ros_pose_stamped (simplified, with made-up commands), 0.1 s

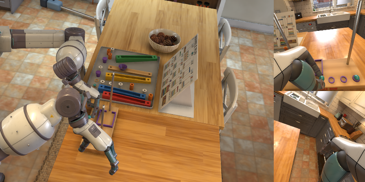R 777 -553 288, 0 0 -100, 87 -50 0, 119, tips 21 -14 152, 30 130 154, 6 130 155. L 701 -139 84, 6 -39 -92, -99 -17 1, 2, tips 21 -42 154, 24 -74 156, 9 -55 81. Base. Camera 816 -1384 1345, 6 75 -65, 99 3 12
right_pose: {position: {x: 0.7771, y: -0.5534, z: 0.2876}, orientation: {x: -0.865, y: -0.501, z: 0.000, w: 0.000}}
right_gripper: {position: 0.1190}
right_thumb: {thumb_x: 0.0213, thumb_y: -0.0136, thumb_z: 0.1519}
right_index: {index_x: 0.0299, index_y: 0.1296, index_z: 0.1536}
right_middle: {middle_x: 0.0058, middle_y: 0.1302, middle_z: 0.1545}
left_pose: {position: {x: 0.7008, y: -0.1388, z: 0.0837}, orientation: {x: 0.749, y: -0.631, z: 0.151, w: 0.132}}
left_gripper: {position: 0.0022}
left_thumb: {thumb_x: 0.0214, thumb_y: -0.0419, thumb_z: 0.1538}
left_index: {index_x: 0.0238, index_y: -0.0740, index_z: 0.1557}
left_middle: {middle_x: 0.0088, middle_y: -0.0549, middle_z: 0.0811}
base: {forward: 0.0000, left: 0.0000, turn_left: 0.000}

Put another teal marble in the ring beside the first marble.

right_pose: {position: {x: 0.7767, y: -0.5534, z: 0.2877}, orientation: {x: -0.865, y: -0.502, z: -0.002, w: 0.001}}
right_thumb: {thumb_x: 0.0212, thumb_y: -0.0135, thumb_z: 0.1519}
left_pose: {position: {x: 0.7001, y: -0.1770, z: 0.0819}, orientation: {x: 0.747, y: -0.630, z: 0.163, w: 0.136}}
left_gripper: {position: 0.0000}
left_thumb: {thumb_x: 0.0224, thumb_y: -0.0498, thumb_z: 0.1519}
left_index: {index_x: 0.0249, index_y: -0.0663, index_z: 0.1537}
left_middle: {middle_x: 0.0088, middle_y: -0.0548, middle_z: 0.0817}
base: {forward: 0.0000, left: 0.0002, turn_left: 0.000}
